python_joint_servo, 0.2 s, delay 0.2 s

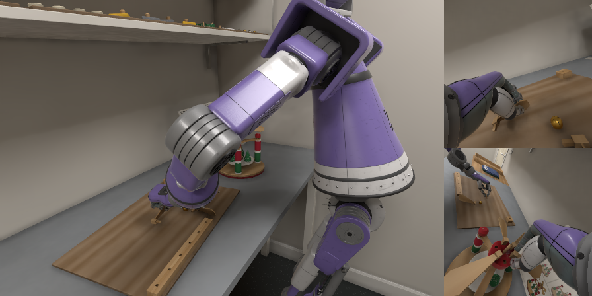R joints 50 63 -44 109 83 -57 -20, 439 -214 206, 2 5 -100, 61 79 5, 7, tips 15 31 125, 15 63 126, 7 43 73, -10 41 66. L joints 46 67 -87 103 137 37 -39, 435 278 49, 41 -27 -87, -91 -18 -37, 0, tips 15 -40 124, 23 -54 125, 6 -52 125, -10 -40 59. Torso joints 521. Base. Camera -139 780 501, 53 -78 -33, -84 -55 -4
right.servo_j([0.876, 1.107, -0.768, 1.903, 1.454, -0.987, -0.347])
right.gripper.move(0.007)
right.move_thumb(0.015, 0.031, 0.125)
right.move_index(0.015, 0.063, 0.126)
right.move_middle(0.007, 0.043, 0.073)
right.move_ring(-0.010, 0.041, 0.066)
left.servo_j([0.801, 1.176, -1.511, 1.797, 2.382, 0.637, -0.677])
left.gripper.move(0.000)
left.move_thumb(0.015, -0.040, 0.124)
left.move_index(0.023, -0.054, 0.125)
left.move_middle(0.006, -0.052, 0.125)
left.move_ring(-0.010, -0.040, 0.059)
torso.move(0.521)
base.move(0.000, 0.000, 0.000)

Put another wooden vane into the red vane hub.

right.servo_j([0.884, 1.110, -0.764, 1.909, 1.459, -0.997, -0.341])
right.move_thumb(0.015, 0.030, 0.124)
right.move_index(0.015, 0.062, 0.126)
right.move_middle(0.006, 0.044, 0.073)
right.move_ring(-0.010, 0.041, 0.065)
left.servo_j([0.823, 1.223, -1.505, 1.952, 2.432, 0.731, -0.780])
left.move_thumb(0.016, -0.049, 0.121)
left.move_index(0.022, -0.049, 0.123)
left.move_middle(0.006, -0.047, 0.122)
left.move_ring(-0.010, -0.041, 0.057)
